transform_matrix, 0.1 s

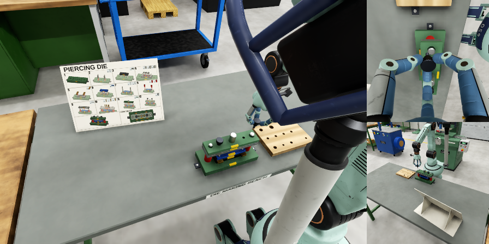R 300 -11 196, 0 -1 -100, -86 50 -1, 22, tips 0 -19 146, 17 8 146, -18 9 146. Base. Camera -116 460 759, 64 -25 -73, -34 -94 3
matrix: -0.505 -0.863 0.005 0.300 -0.863 0.505 -0.010 -0.011 0.006 -0.009 -1.000 0.196; gripper: 0.022; thumb: 0.000 -0.019 0.146; index: 0.017 0.008 0.146; middle: -0.018 0.009 0.146
base: 0.000 0.000 0.000

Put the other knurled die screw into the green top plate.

matrix: -0.306 -0.952 0.006 0.294 -0.952 0.306 0.002 0.016 -0.004 -0.006 -1.000 0.200; gripper: 0.008; thumb: 0.000 -0.010 0.142; index: 0.004 0.001 0.139; middle: -0.005 0.003 0.140
